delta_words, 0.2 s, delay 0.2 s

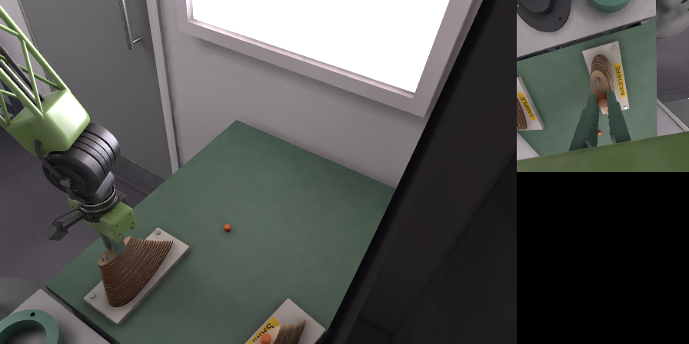R -252 668 452, 0 100 0, -84 0 54, 15. Camera 827, 3 70 71, 100 -4 0

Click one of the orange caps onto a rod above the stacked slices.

R up 1 open 12
